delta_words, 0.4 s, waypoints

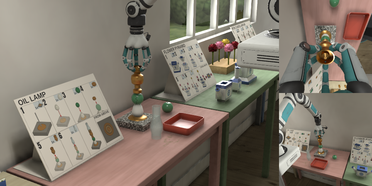R -15 422 1759, 0 100 0, 9 0 -100, 44, tips 0 -31 146, 29 -10 146, 17 25 146, -18 24 146, -29 -9 146. Camera 687, 0 29 96, 100 1 0

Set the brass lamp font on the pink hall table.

R up 3 ccw 39 close 15t500518492i473509485m485477486r516479487l524507487
